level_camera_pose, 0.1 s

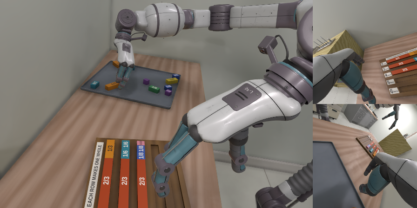R -96 458 905, -22 97 -9, 27 -3 -96, 20, tips 21 30 153, 23 86 155, 9 54 92. L 110 281 275, 0 100 0, 95 0 32, 119, tips 22 14 152, 30 -130 154, 6 -130 154. Base. Camera 543, 7 51 86, 99 -13 0
R476614476478597491527497404020t500500500i500500500m500500500 L527570319500600500595500532119t500500500i500500500m500500500 B500500500

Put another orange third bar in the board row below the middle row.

R471617489474595483553499415020 L528570319
